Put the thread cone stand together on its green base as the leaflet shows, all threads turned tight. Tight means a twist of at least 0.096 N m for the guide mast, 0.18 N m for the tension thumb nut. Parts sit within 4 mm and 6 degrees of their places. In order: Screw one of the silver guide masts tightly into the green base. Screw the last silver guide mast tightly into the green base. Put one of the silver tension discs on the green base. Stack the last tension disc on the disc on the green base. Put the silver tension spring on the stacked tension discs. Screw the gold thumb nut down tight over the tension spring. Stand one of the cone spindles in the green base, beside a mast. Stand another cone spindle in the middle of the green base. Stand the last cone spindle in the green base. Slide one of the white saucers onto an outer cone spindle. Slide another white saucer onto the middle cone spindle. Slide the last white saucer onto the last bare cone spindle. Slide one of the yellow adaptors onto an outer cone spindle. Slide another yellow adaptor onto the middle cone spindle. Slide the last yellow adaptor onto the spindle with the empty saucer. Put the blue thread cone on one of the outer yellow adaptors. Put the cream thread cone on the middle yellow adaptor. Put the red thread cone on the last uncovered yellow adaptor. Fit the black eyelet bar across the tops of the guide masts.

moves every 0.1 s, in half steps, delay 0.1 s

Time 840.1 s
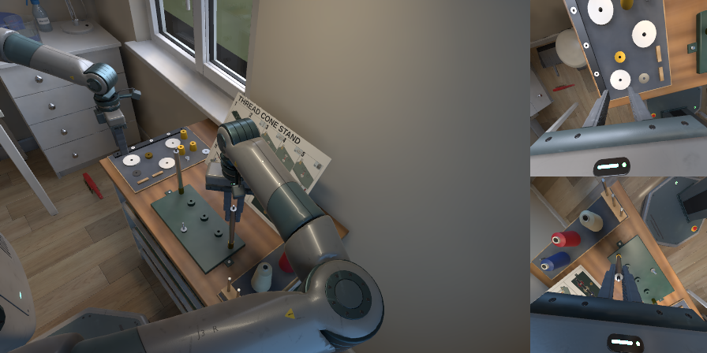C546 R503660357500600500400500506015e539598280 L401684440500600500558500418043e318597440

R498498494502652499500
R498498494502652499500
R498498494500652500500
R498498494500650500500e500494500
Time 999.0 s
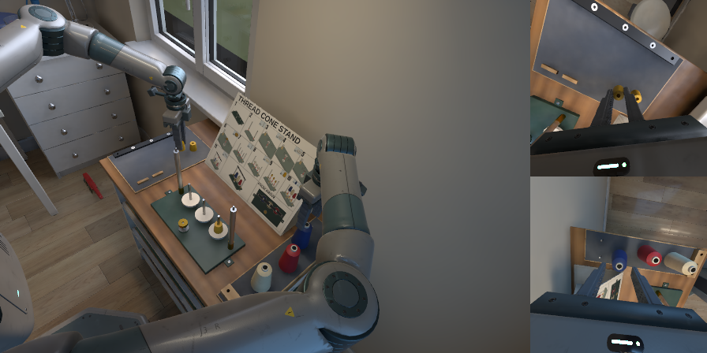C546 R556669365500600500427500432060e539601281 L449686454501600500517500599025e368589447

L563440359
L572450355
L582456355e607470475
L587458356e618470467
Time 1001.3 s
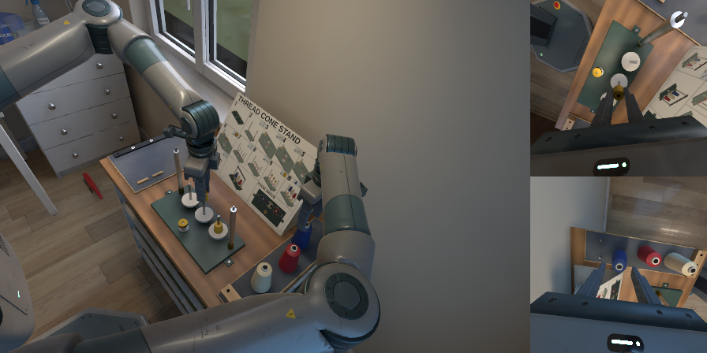C546 R557669365500600501427500432060e539601281 L480669382500600500517500598025e415576430

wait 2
L500500500
L500504500
L500508500
L499510498
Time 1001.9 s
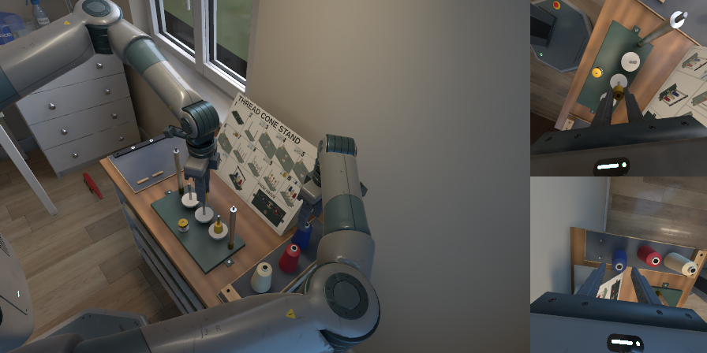C546 R557669365500600501427500432060e539601281 L480669382500600500517500598025e415576430

L499510498
L499510498
L497508500
hold
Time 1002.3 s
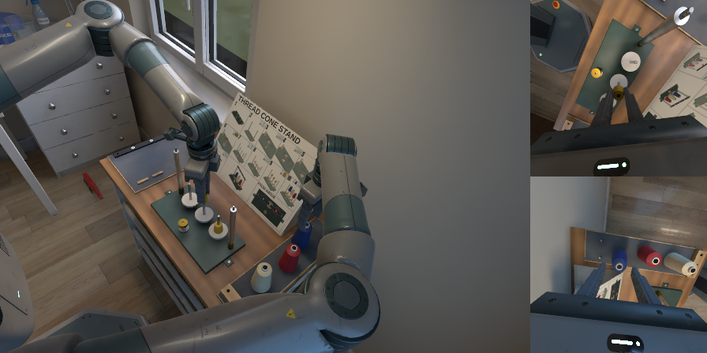C546 R557669365500600501427500432060e539601281 L480671382500600500517500598025e415577430

hold
hold
L499520498
L499542498
L499568498e516544499
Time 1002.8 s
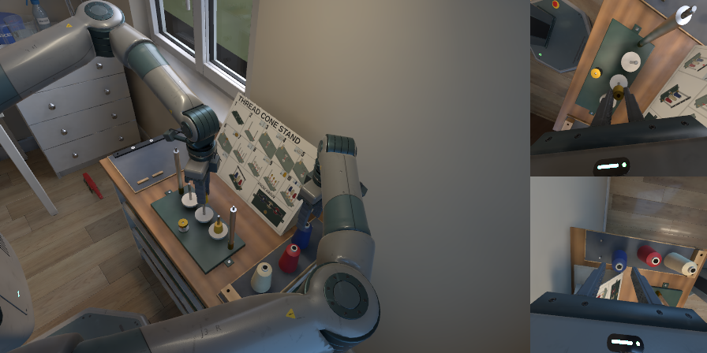C546 R557669365500600501427500432060e539601281 L480672382500600500517500598025e415578430

L500580500e516550499
L497576500e518544495
L497562500e514538495
L497538500e509526496
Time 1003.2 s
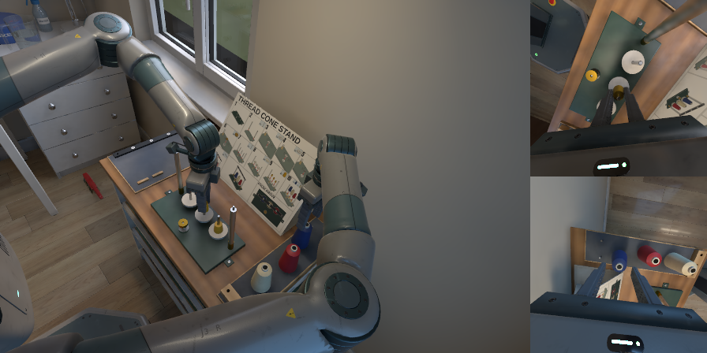C546 R557669365500600501427501432060e539601281 L480684382500600500517500598025e418585430

Le503520500
hold
L497500500
hold
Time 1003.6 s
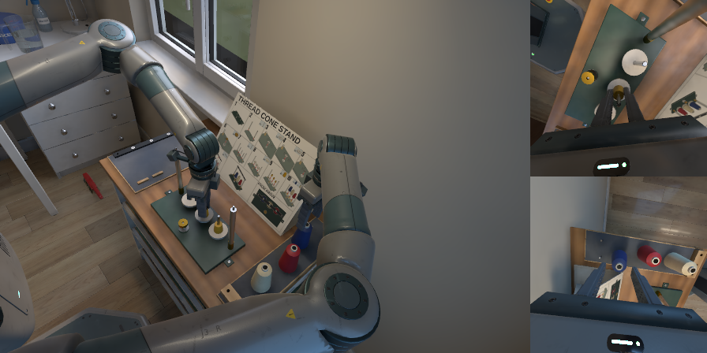C546 R557669365500600501427501432060e539601281 L480689382500600500517500598025e418588430

hold
L497500500500500500515
L497498500
hold
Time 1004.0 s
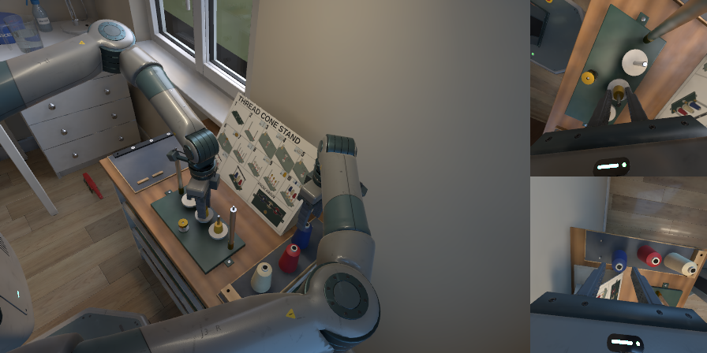C546 R557669365500600501427500432060e539601281 L480689382500600500517500598040e418588430

hold
L499484498
L499462498
L497430500
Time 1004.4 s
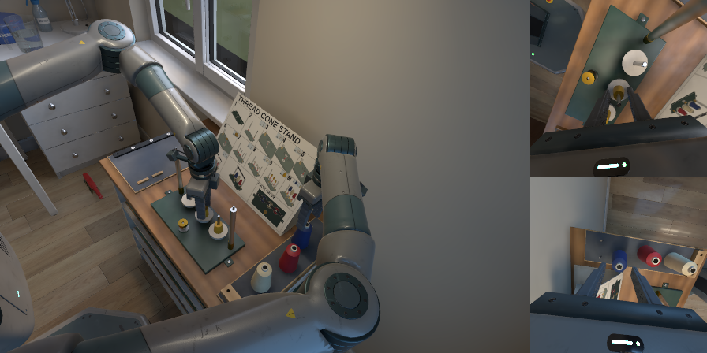C546 R557669365500600501427500432060e539601281 L480688382500600500517500598040e418588430

L494398499
L493386507e478430500
L494392519
L496420547501504502500
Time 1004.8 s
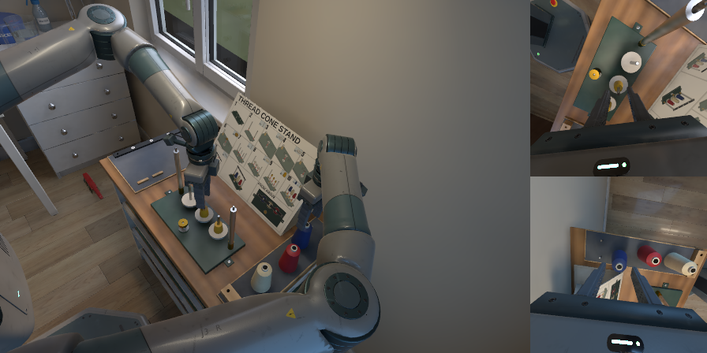C546 R557669365500600501427500432060e539601281 L480673383501600500517500598040e415580431

L500456580501512502500
L498488613500524500500
L493514637500534500500
L479528649500542500500
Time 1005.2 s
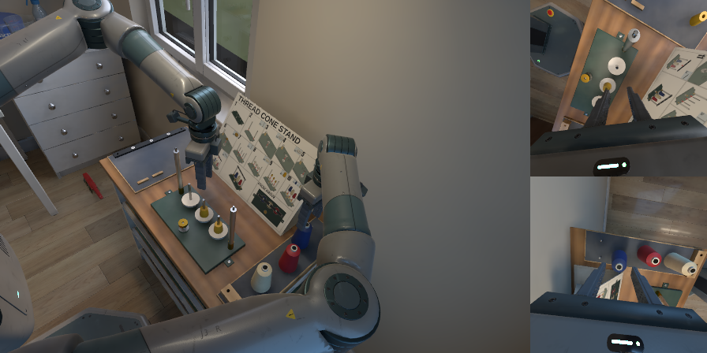C546 R557669365500600501427500432060e539601281 L480666395500600500525500597040e409575433

L467534655500548500500
L457534655500552500500e428540536
L450534652502554499500e427534531
L446534650502552499500e429534528
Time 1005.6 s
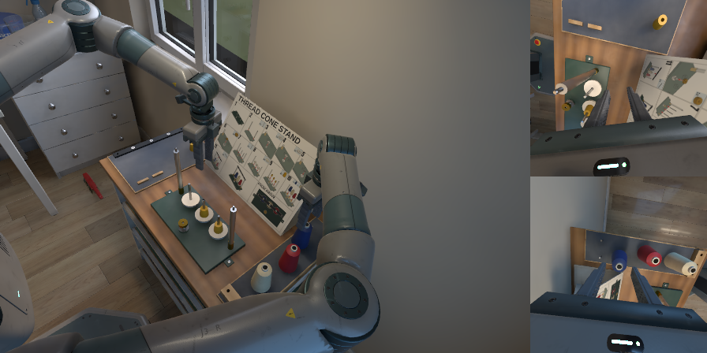C546 R557669365500600501427501432060e539601281 L476671417500600499546501589040e397581440

L442534648503550500500e436534523
L440536649503540500500e440538520
L439538647503530500500e450536515
L442542638e459534511
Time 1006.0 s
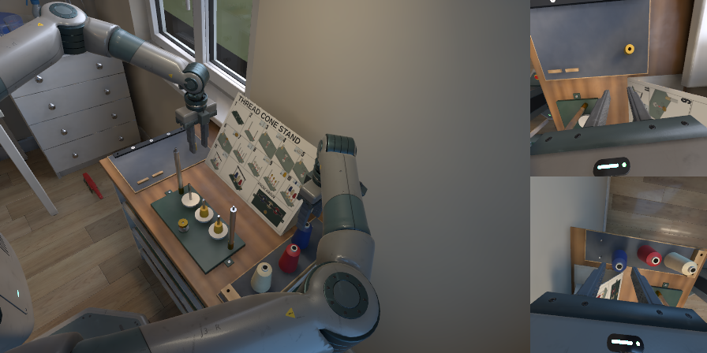C546 R557669365500600501427501432060e539601281 L467677444500600500570500572040e385586444

L448542621
L459542592500504500500
L474542557
L488534528
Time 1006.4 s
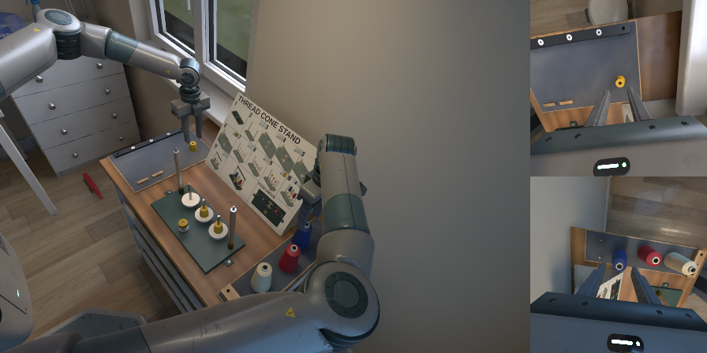C546 R556669365500600501427501432060e539601281 L459685463500600499574500568040e379591446

L494520509503500500500
hold
L499500498
hold
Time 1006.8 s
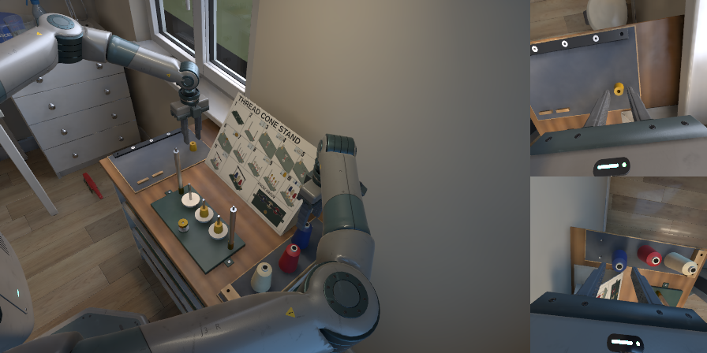C546 R557669365500600500427500432060e539601281 L458688465500600500574500567040e378594446

hold
hold
hold
L501496494
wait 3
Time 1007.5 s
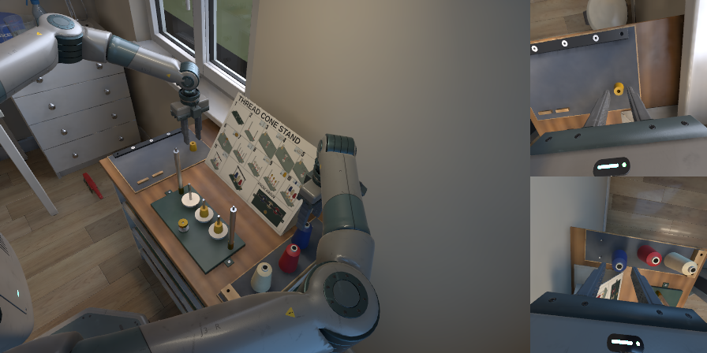C546 R556669365500600500427500432060e539601281 L458688465500600500574500568040e379594446

hold
R499514496 L499514498
R498532494 L499530498
R498554494 L499542498
R499566496 L502540499
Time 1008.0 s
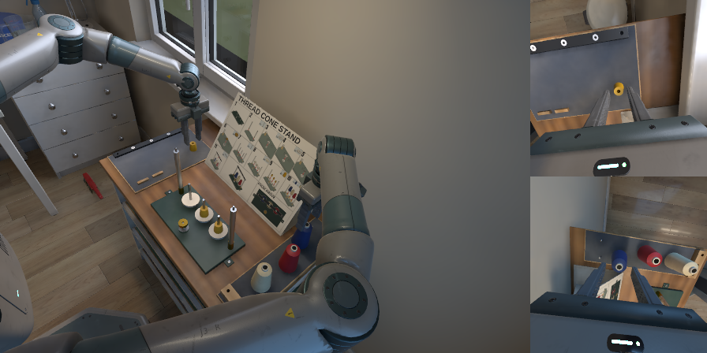C546 R557671365500600501427501432060e539602281 L458690465500600500574500568040e379595446

R498564497 L500528497
R499554498 L500516497
R498536497
R499518498
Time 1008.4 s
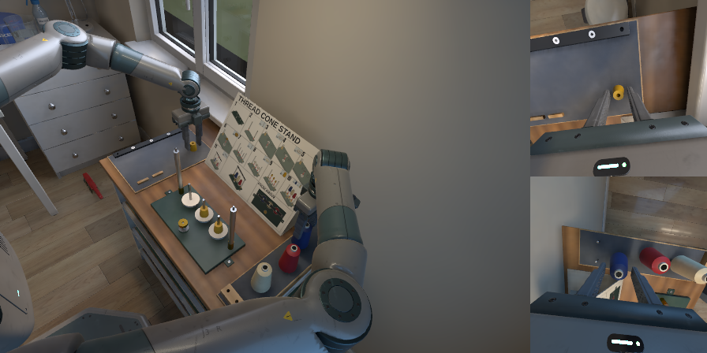C546 R556681365500600500427500432060e538608281 L458696465500600500574500568040e380598446

hold
hold
hold
R499500498500500500460 L499498498500500500460
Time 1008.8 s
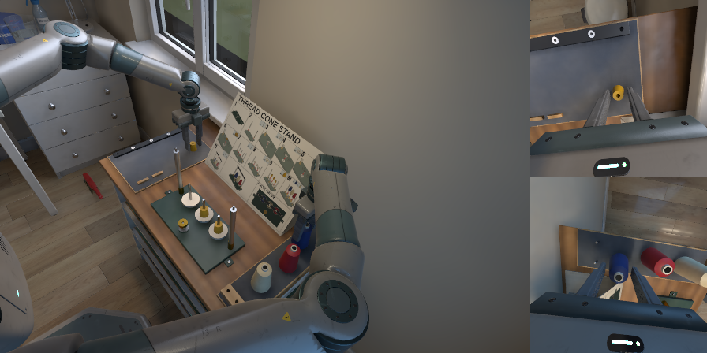C546 R557683365500600500427500432060e538609281 L458696465500600500574500568040e380598446

R498500497500500500460
R498498497500500500460
R499498498500500500490
R499498498500500500490
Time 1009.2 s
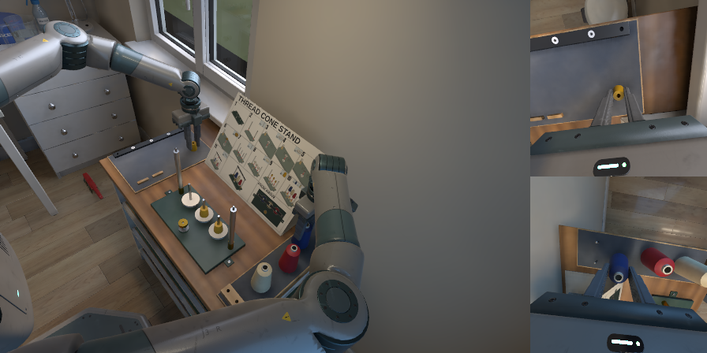C546 R556683365500600500427500432045e538609281 L458696465500600500574500568025e380598446

R500498497500500500490
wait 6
R499500496
hold
hold
L502476486
L508454473
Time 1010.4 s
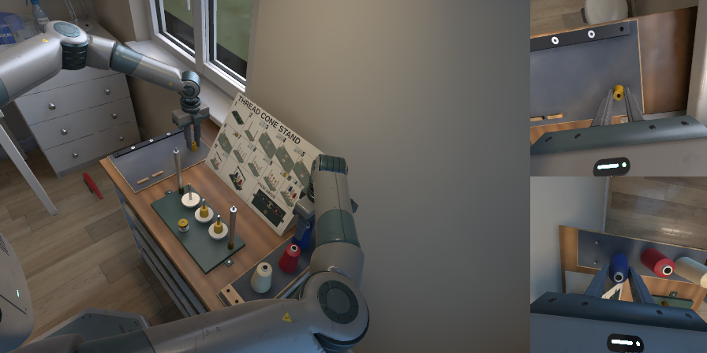C546 R557683365500600501427501432045e538609281 L458696465500600500574500568025e380598446

L524432440
L537426406e527456493
L550428375
L554434357
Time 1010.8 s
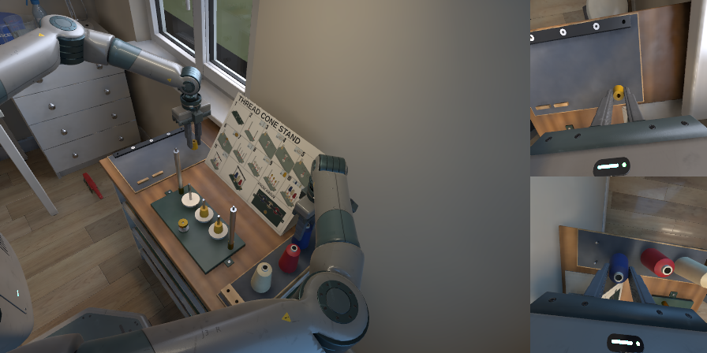C546 R557683365500600501427501432045e538609281 L461688458500600500574500568025e380594446

L556438349
L555442345
L546444341e571464475
L533446341e565460474
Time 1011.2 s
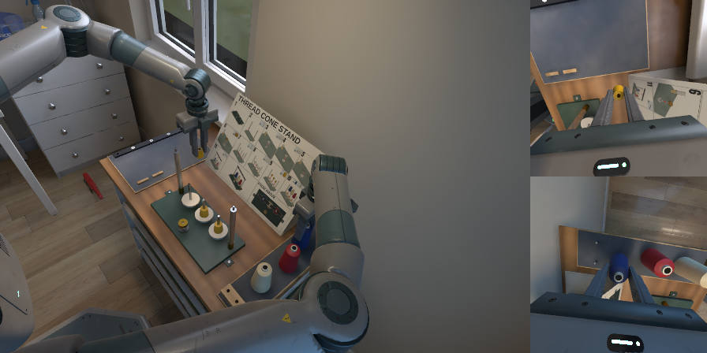C546 R557683365500600501427501432045e538609281 L470678435500600501574500568025e388587444

L507448342e550460477
L481452347e533460482
L463462367
L460474394
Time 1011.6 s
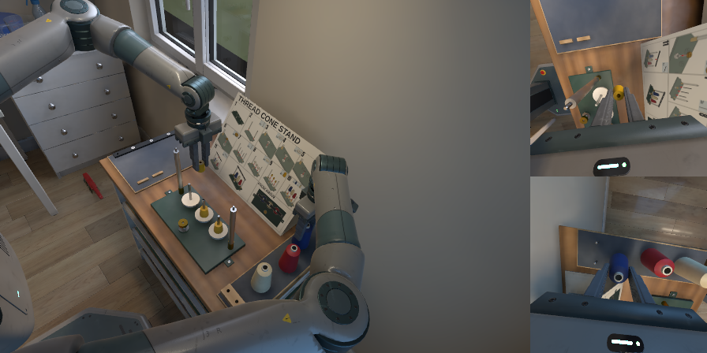C546 R557683364500600501427501432045e538609281 L474671413500600501574499568025e397580440

L468494430
L480510460
L489514481
hold
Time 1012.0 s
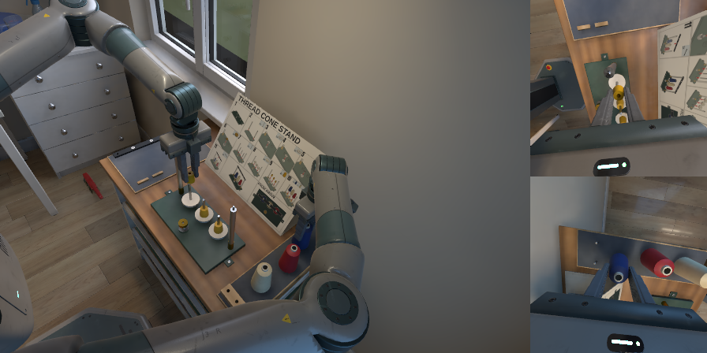C546 R557683364500600501427501432045e538609281 L468668397500600501574500567025e398577439

hold
L499500498
hold
hold
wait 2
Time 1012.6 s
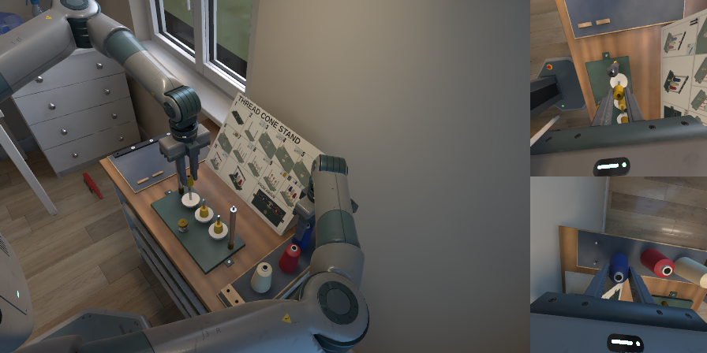C546 R557683364500600500427501432045e538609281 L467669396500600500574500568025e398578439

L498498501
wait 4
L499502498
L499504498
L500508497
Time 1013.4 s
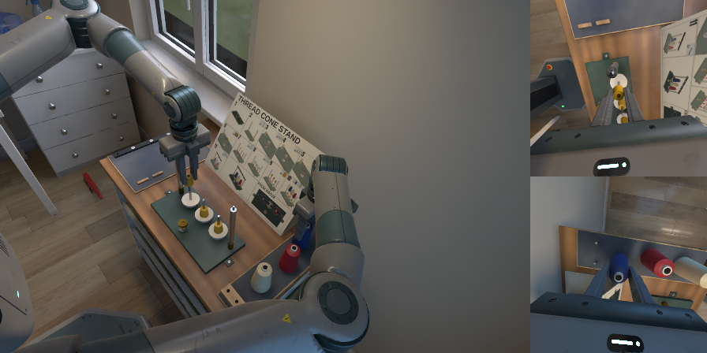C546 R557683364500600500427501432045e538609281 L467669396500600500574500568025e398578439

L500510497
L499510498
L499510498
L499508498
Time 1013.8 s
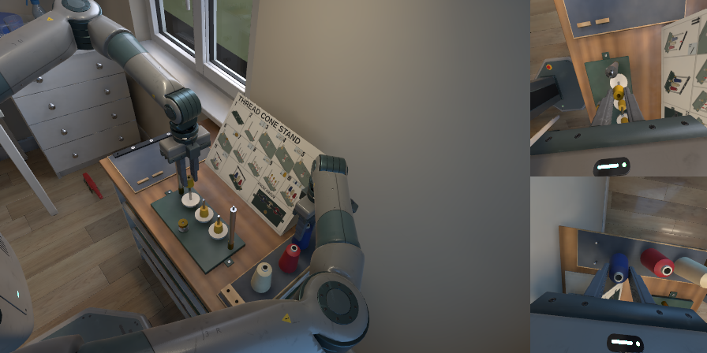C546 R557683364500600500427501432045e538609281 L467671396500600500574500568025e399579439

hold
R499498498 L499498498
hold
hold
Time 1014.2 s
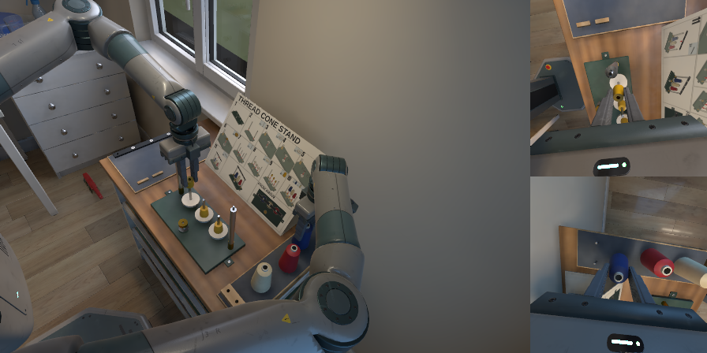C546 R557683364500600501427501432045e538609281 L468671396500600500574500568024e399579439

hold
hold
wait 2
L497494500
L497490500
